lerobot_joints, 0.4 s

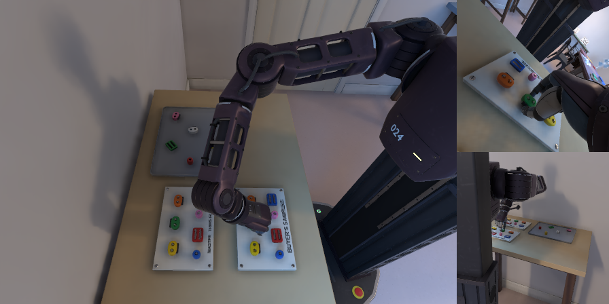R joints 85 10 -116 73 129 -78 -120, 410 6 24, 0 0 -100, -99 17 1, 13, tips 13 22 104, 13 56 105, 6 38 53, -9 36 47, -18 35 43. Torso joints 650. Base. Camera 555 218 622, -18 -58 -79, -97 23 5
{"j1.pos": 84.7, "j2.pos": 10.4, "j3.pos": -115.7, "j4.pos": 72.8, "j5.pos": 129.0, "j6.pos": -78.5, "j7.pos": -119.9, "grip.pos": 16, "thumb_x.pos": 13.4, "thumb_y.pos": 21.8, "thumb_z.pos": 104.3, "index_x.pos": 12.7, "index_y.pos": 56.2, "index_z.pos": 105.3, "middle_x.pos": 5.7, "middle_y.pos": 38.0, "middle_z.pos": 52.6, "ring_x.pos": -8.9, "ring_y.pos": 35.9, "ring_z.pos": 47.4, "little_x.pos": -18.3, "little_y.pos": 35.1, "little_z.pos": 42.9, "t1.pos": 649.6, "forward.pos": 0.0, "left.pos": 0.0, "turn_left.pos": 0.0}

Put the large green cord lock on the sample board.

{"j1.pos": 87.5, "j2.pos": 11.2, "j3.pos": -116.1, "j4.pos": 75.3, "j5.pos": 130.9, "j6.pos": -78.6, "j7.pos": -118.8, "grip.pos": 26, "thumb_x.pos": 13.4, "thumb_y.pos": 16.2, "thumb_z.pos": 104.3, "index_x.pos": 12.6, "index_y.pos": 62.7, "index_z.pos": 105.3, "middle_x.pos": 5.7, "middle_y.pos": 36.3, "middle_z.pos": 59.5, "ring_x.pos": -8.9, "ring_y.pos": 33.9, "ring_z.pos": 52.4, "little_x.pos": -17.7, "little_y.pos": 33.3, "little_z.pos": 46.6, "t1.pos": 651.6, "forward.pos": -0.1, "left.pos": -0.2, "turn_left.pos": 0.0}
